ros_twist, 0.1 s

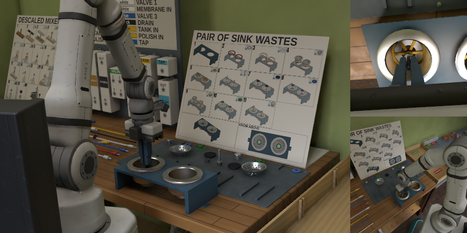R 410 -56 84, 1 0 -100, -40 -92 0, 7. Camera -828 -525 618, 92 27 -29, 27 -96 -5

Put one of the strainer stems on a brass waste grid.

twist: {linear: {x: 0.002, y: -0.001, z: -0.022}, angular: {x: 0.00, y: 0.00, z: 0.00}}
gripper: {position: 0.004}
